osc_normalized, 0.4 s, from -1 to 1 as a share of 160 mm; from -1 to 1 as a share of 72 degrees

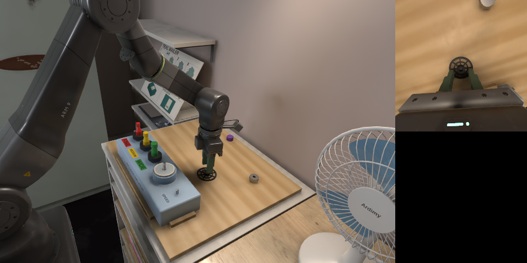R 598 37 936, 0 0 -100, -27 -96 0, 35. Base. Camera 200 -486 1464, 48 71 -52, 85 -53 5

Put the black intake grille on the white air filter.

[0.001, 0.004, -0.118, 0.000, 0.000, 0.000, 0.35, 0.000, 0.000, 0.000]
